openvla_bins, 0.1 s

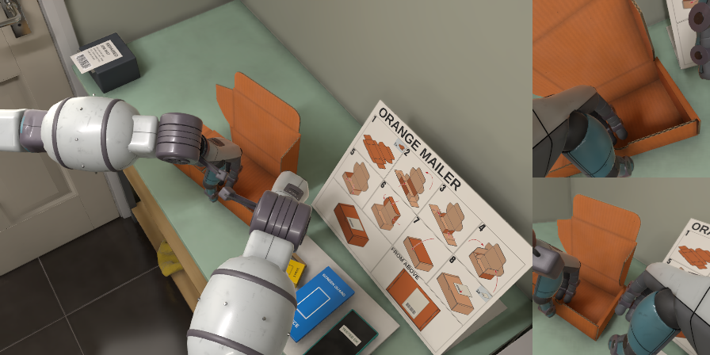R 9 70 1190, -26 42 87, 53 -69 49, 33, tips 21 31 153, 30 85 155, 6 85 155. L -103 23 1322, -9 69 72, -53 58 -62, 28, tips 21 -33 153, 30 -81 155, 5 -82 154. Base. Camera 1932, 0 -58 -81

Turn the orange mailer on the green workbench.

128 128 128 128 128 128 71 128 128 128 128 128 128 128 128 128 128 124 123 128 128 128 59 128 128 128 128 128 128 128 128 128 128 128 128
